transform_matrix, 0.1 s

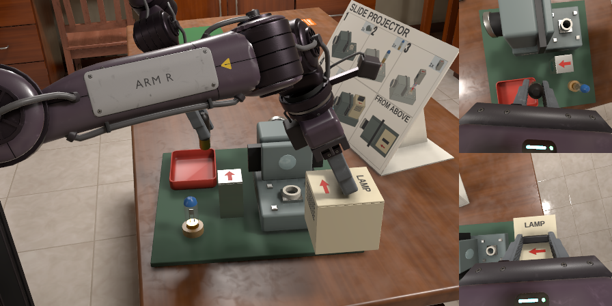R 561 -170 221, 41 0 -91, 0 -100 0, 49. L 361 122 153, 37 -8 -93, -21 -98 1, 24. Base. Camera 383 -789 639, 2 86 -51, 100 -5 -4
right matrix: 0.913 0.004 0.408 0.561 0.003 -1.000 0.003 -0.170 0.408 -0.001 -0.913 0.221; gripper: 0.049
left matrix: 0.908 -0.206 0.365 0.361 -0.189 -0.979 -0.082 0.122 0.374 0.006 -0.927 0.153; gripper: 0.024
base: 0.000 0.000 0.000

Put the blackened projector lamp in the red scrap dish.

right matrix: 0.913 0.004 0.409 0.561 0.004 -1.000 0.002 -0.170 0.409 0.000 -0.913 0.222; gripper: 0.039
left matrix: 0.913 -0.180 0.366 0.338 -0.165 -0.984 -0.073 0.164 0.373 0.006 -0.928 0.144; gripper: 0.022
